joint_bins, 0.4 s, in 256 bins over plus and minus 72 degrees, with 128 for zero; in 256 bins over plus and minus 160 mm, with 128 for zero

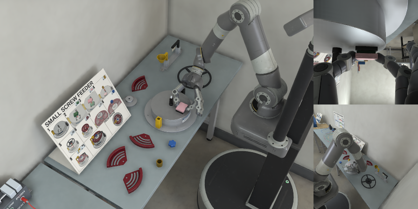R joints 8 26 -4 132 41 74 95, 426 142 84, -6 79 -61, -100 -6 2, 36, tips 0 -30 175, 30 94 176, 0 29 177, -30 95 176. Torso joints 684. Base. Camera -130 1231 1415, 37 -56 -74, -84 -55 0

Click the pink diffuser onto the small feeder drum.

128 129 128 128 129 127 127 35 128 128 128 128 128 128 128 128 128 128 128 128 128 128 128 128
